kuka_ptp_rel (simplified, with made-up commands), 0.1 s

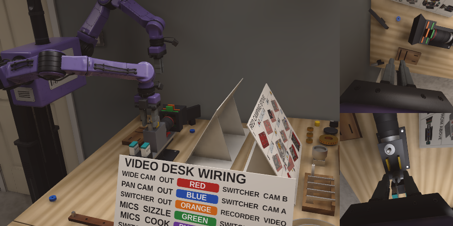R joints 106 15 60 70 89 87 -68, 591 -79 197, 0 -1 -100, 100 -1 0, 36. L joints 156 24 17 102 127 74 3, 500 250 322, 0 0 -100, 1 -100 0, 15. Torso joints 810. Base. Camera 1199 -1226 755, -38 85 -37, 92 38 -8

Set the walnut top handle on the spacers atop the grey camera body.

R: PTP_REL {A1 1.12, A2 0.36, A3 0.12, A4 0.38, A5 0.21, A6 1.04, A7 -0.32}
